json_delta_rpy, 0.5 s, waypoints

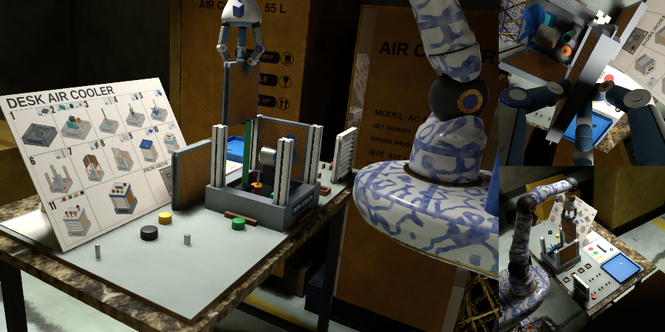R 504 138 330, -5 4 -100, 100 -4 -5, 10, tips 0 -21 146, 10 5 143, -4 5 145. Base. Camera -36 998 437, 48 -82 -32, -85 -52 6

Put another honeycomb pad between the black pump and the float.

{"arm": {"position": {"x": -0.2, "y": -0.6, "z": -68.7}, "grip": 0.00, "thumb": {"thumb_x": 0.0, "thumb_y": 18.5, "thumb_z": -9.5}, "index": {"index_x": 0.1, "index_y": -6.9, "index_z": -1.0}, "middle": {"middle_x": 5.0, "middle_y": -15.9, "middle_z": -7.0}}}
